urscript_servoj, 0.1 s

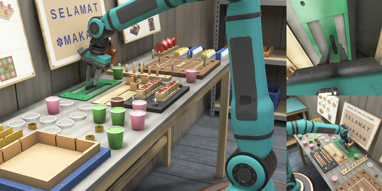R joints 11 3 110 2 52 82, 714 -115 39, 26 -2 -97, 96 -6 26, 26. Camera -34 1165 455, 36 -88 -31, -93 -38 -1
servoj([0.1842, 0.0600, 1.9142, 0.0381, 0.9047, 1.4314])
rq_move(195)

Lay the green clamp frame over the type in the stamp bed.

servoj([0.1845, 0.0722, 1.9257, 0.0385, 0.8802, 1.4306])
